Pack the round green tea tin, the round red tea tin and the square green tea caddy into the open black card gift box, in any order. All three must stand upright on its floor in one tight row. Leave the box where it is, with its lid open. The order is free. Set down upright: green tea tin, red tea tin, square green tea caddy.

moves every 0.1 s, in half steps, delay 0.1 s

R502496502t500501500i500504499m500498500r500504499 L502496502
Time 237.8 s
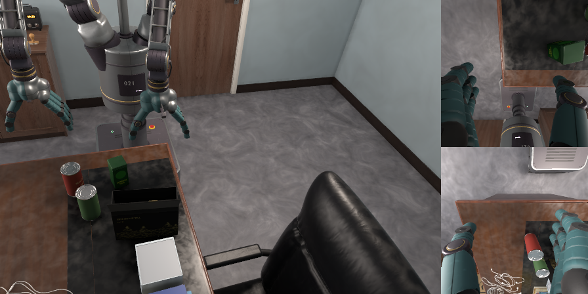C542 R333750534500600500595500532202t500381732i537616735m500616735r463616735e313583611 L459751539500600500405500469202t500620732i537383734m500383734r463383734e457593626

Rt500492495i500513494m500500498r500513494
Rt500513505i500513494m500500499r500513494
Rt500520508i500513494m500498500r500513494
Rt500520508i500513494m500495501r500513494
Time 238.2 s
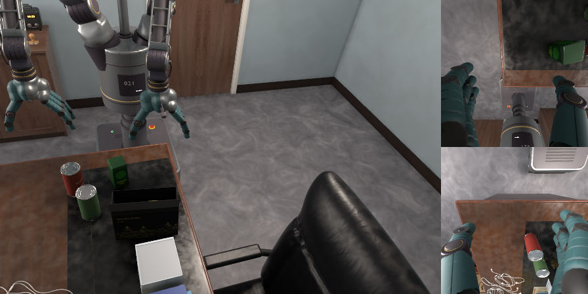C542 R333750534500600500595500532202t500383733i537628730m500616734r463628730e313583611 L459751539500600500405500469202t500620732i537383734m500383734r463383734e457593626

Rt500520507i500513493m500496501r500513493
Rt500520506i500512493m500496501r500512493
Rt500520505i500512492m500496500r500512492
Rt500521504i500512492r500512492
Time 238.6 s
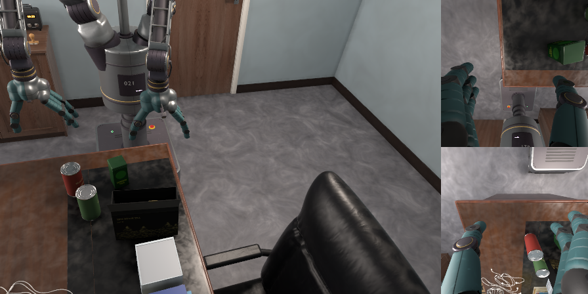C542 R333750534500600500595500532170t500412743i537645721m500610735r463645721e313583611 L459751539500600500405500469202t500620732i537383734m500383734r463383734e457593626

Rt500521504i500512492m500497500r500512492
Rt500521503i500512491m500496500r500512491
Rt500521501i500509492m500495500r500509492
Rt500521501i500507494m500495500r500507494
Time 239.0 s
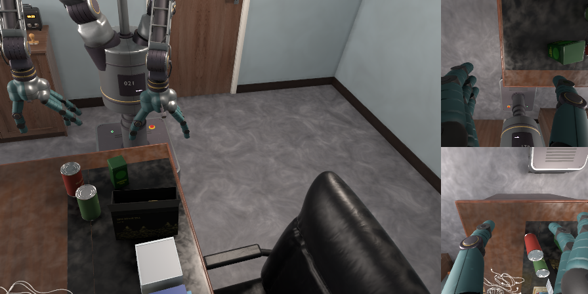C542 R333750534500600500595500532145t500432746i537658712m500605735r463658712e313583611 L459751539500600500405500469202t500620732i537383734m500383734r463383734e457593626

Rt500517500i500505496m500495500r500505496
Rt500514499m500495500
Ri500501499m500495500r500501499
R501492504t500507499m500495500
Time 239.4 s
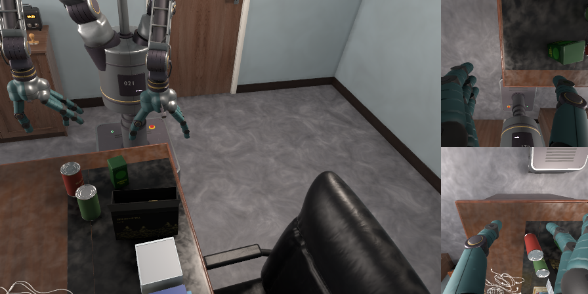C542 R333750534500600500595500532119t500451746i537664706m500599735r463664706e313583611 L459751539500600500405500469202t500620732i537383734m500383734r463383734e457593626

Rt500508498m500495500
R503494505t500508498m500495500
Rt500508498m500496500
Rt500508497
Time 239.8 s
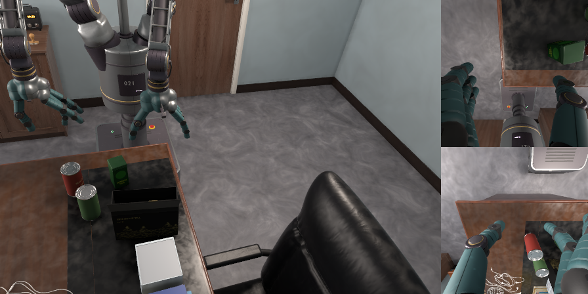C542 R333749534500600500595500532105t500460744i537664706m500593735r463664706e313582611 L459751539500600500405500469202t500620732i537383734m500383734r463383734e457593626

R502496502t500507497 L503496505
R513498498t500507497 L512490511
R528500493t500507497 L524480521
R554504482498496498500t500508496 L548466536
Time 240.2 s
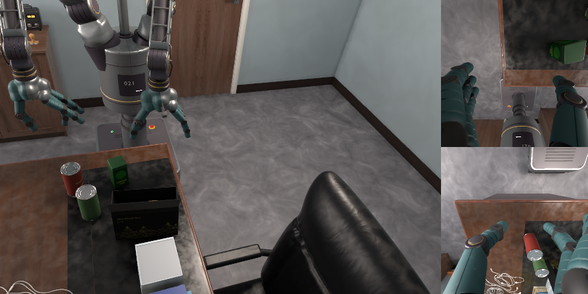C542 R336750533500600500595500532094t500469740i537664706m500591735r463664706e314583610 L461749540501600500405500469202t500620732i537383734m500383734r463383734e459591628

R577508472495492495500t500508496 L570452550
R590512467493490495500t500508496 L582442559
R596512466491488492500t500507496 L585440564
R599514464491488492500t500507496 L585440566
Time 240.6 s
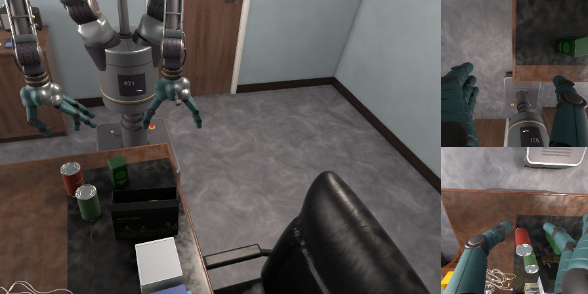C542 R353752527504600497592497538085t500479736i537664706m500591735r463664706e319586604 L476739551500600498405500469202t500620732i537383735m500383735r463383735e467582641

R595514464490488490500t500506496 L585442564
R597514462490488490500 L584442559
R597512462490488490500 L580444559504500501500
R599514464490486490500 L562454547
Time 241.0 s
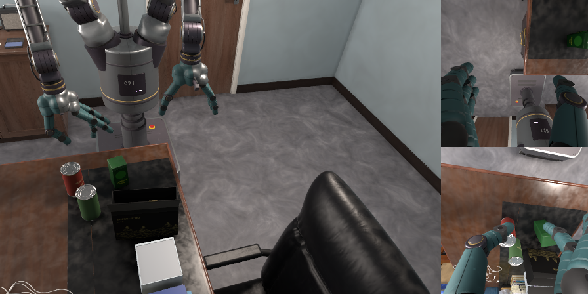C542 R371756520510599494589494545079t500484732i537664706m500591735r463664706e324590598 L491729562500600498405499469202t500620732i537383735m500383735r463383735e473577652

R599514462488486489500 L542470533
R595514464487488491500 L519486518
R595514462487488491500
R593512463489490492500
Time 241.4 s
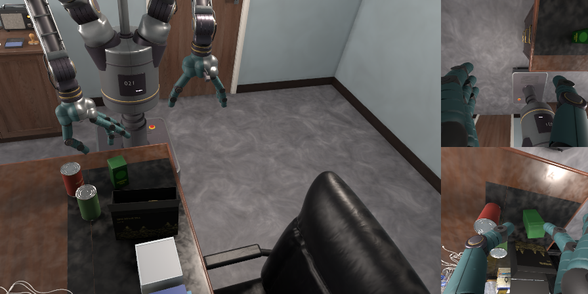C542 R394760511516598488583493555079t500485732i537664706m500591735r463664706e333597589 L498724568499600499405499469202t500620732i537383735m500383735r463383735e477574660

R586512466491492492500 L500496502
R566508474493494495500
R543504486
R520498494
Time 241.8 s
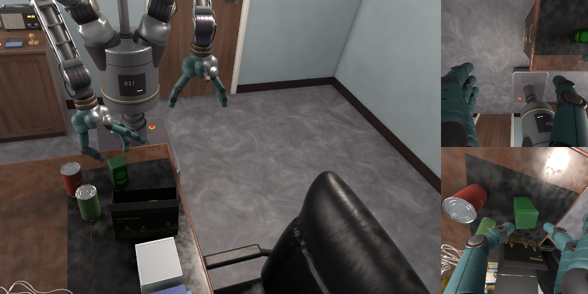C542 R409762505520597486581492558079t500485732i537664706m500591735r463664706e340602584 L499724568500600500405500469202t500620732i537383735m500383735r463383735e477574660

hold
L500498502
R498498502498500498500
R500498502
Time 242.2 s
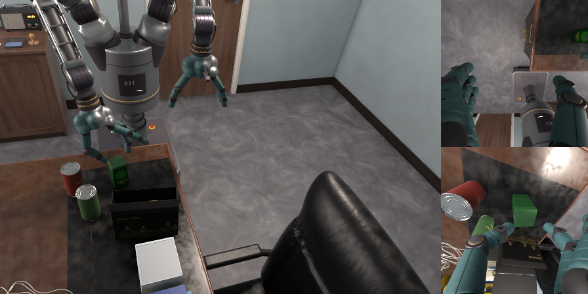C542 R410762505520597485581492558079t500485732i537664706m500591735r463664706e341603584 L499724568500600500405500469202t500620732i537383735m500383735r463383735e477574659

hold
hold
L499494504
R498496502 L499492504
hold
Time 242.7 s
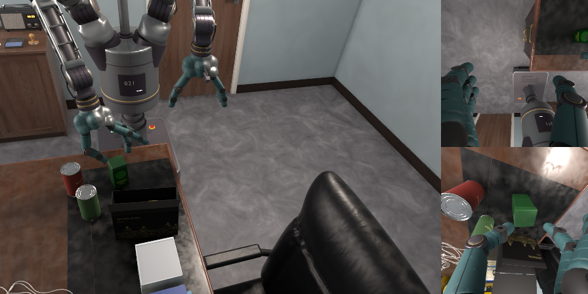C542 R410762505521597485581492558079t500485732i537664706m500591735r463664706e340603584 L499724568500600500405500469202t500620732i537383735m500383735r463383735e477574659

hold
hold
R500512500
R502528500500502500500
R502544500
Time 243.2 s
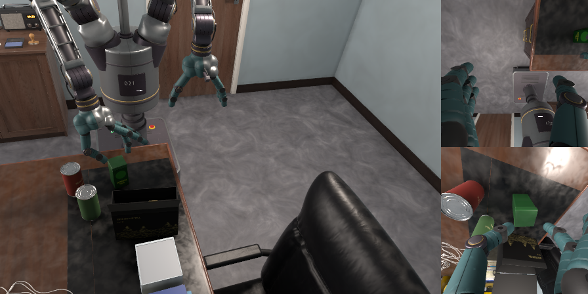C542 R410764505521597485581492558079t500485732i537664706m500591735r463664706e341604583 L499723569500600500405500469202t500620732i537383735m500383735r463383735e477574660

R503546496498502500500 L498498502
R500540498498502500500
R500526500
hold
